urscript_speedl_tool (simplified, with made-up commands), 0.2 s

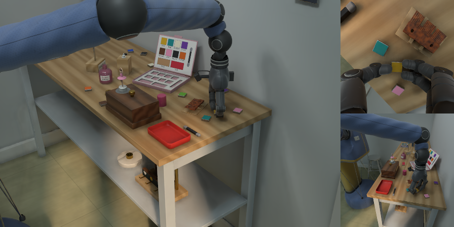R 148 709 1273, 0 100 1, -1 -1 100, 21, tips 0 -23 158, 15 20 160, -15 20 160. Base. Camera 717, -1 49 87, 100 3 0

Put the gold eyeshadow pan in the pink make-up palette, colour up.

speedl(in_tool([-0.001, 0.001, -0.007, 0.00, 0.00, 0.00]), a=5)
rq_move(246)
set_thumb([0.000, 0.000, 0.000])
set_index([0.000, 0.000, 0.000])
set_middle([0.000, 0.000, 0.000])
set_base([0.000, 0.000, 0.00])
